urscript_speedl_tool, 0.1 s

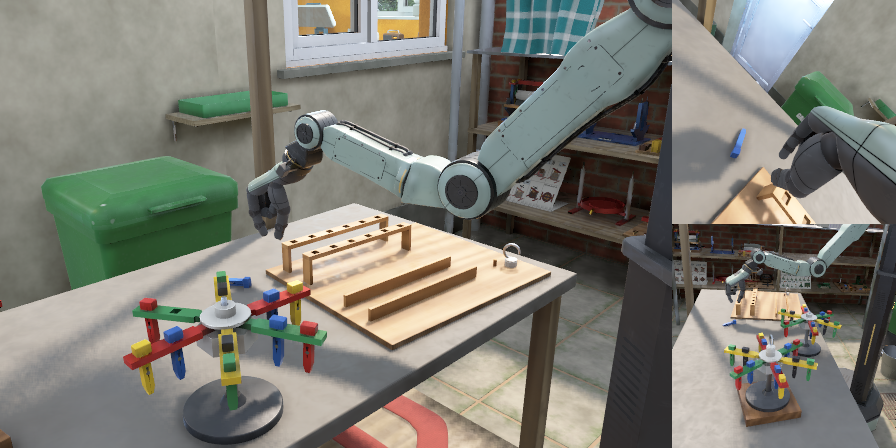R -150 468 1247, 2 100 3, -82 0 57, 10, tips 19 36 148, 21 76 151, 8 53 89, -13 48 80. Base. Camera 582, -1 34 94, 100 2 0

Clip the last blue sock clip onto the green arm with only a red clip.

speedl(in_tool([0.037, -0.001, 0.016, -0.08, 0.34, 0.60]), a=5)
rq_move(229)
set_thumb([0.000, 0.000, 0.000])
set_index([0.000, 0.000, 0.000])
set_middle([0.000, 0.000, 0.000])
set_ring([0.000, 0.000, 0.000])
set_base([0.000, 0.000, 0.00])
